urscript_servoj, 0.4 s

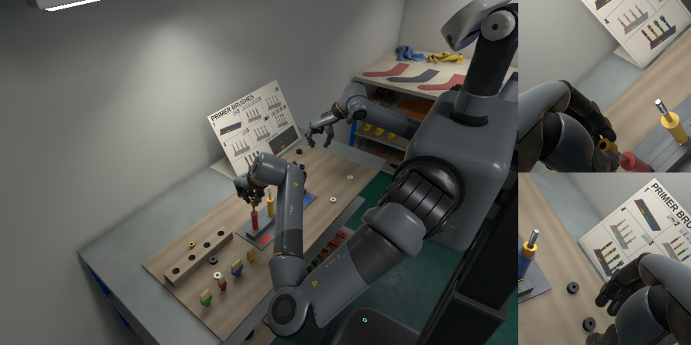R joints 0 41 -9 135 35 -81 16, 484 -233 175, 1 0 -100, 94 34 1, 31, tips 16 23 123, 26 70 125, 6 70 125, -13 40 67. L joints 21 54 -36 131 32 -76 46, 514 143 174, 0 -1 -100, -96 27 0, 8, tips 17 -34 123, 25 -59 124, 6 -58 124, -13 -42 56. Torso joints 750. Camera 38 711 875, 48 -61 -63, -81 -58 -6
servoj([-0.0078, 0.7196, -0.1640, 2.3576, 0.6146, -1.4143, 0.2851]) # right
rq_move(174) # right
set_thumb([0.016, 0.023, 0.123]) # right
set_index([0.026, 0.070, 0.125]) # right
set_middle([0.006, 0.070, 0.125]) # right
set_ring([-0.013, 0.040, 0.067]) # right
servoj([0.3644, 0.9349, -0.6273, 2.2849, 0.5533, -1.3271, 0.7972]) # left
rq_move(233) # left
set_thumb([0.017, -0.034, 0.123]) # left
set_index([0.025, -0.059, 0.124]) # left
set_middle([0.006, -0.058, 0.124]) # left
set_ring([-0.013, -0.042, 0.056]) # left
set_torso([0.750])

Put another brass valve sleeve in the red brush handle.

rq_move(173) # right
set_thumb([0.017, 0.022, 0.123]) # right
set_index([0.026, 0.071, 0.125]) # right
servoj([0.3254, 0.9156, -0.6706, 2.2400, 0.4852, -1.2621, 0.7931]) # left
rq_move(255) # left
set_thumb([0.018, -0.037, 0.122]) # left
set_index([0.025, -0.057, 0.123]) # left
set_middle([0.006, -0.057, 0.123]) # left
set_ring([-0.013, -0.043, 0.056]) # left
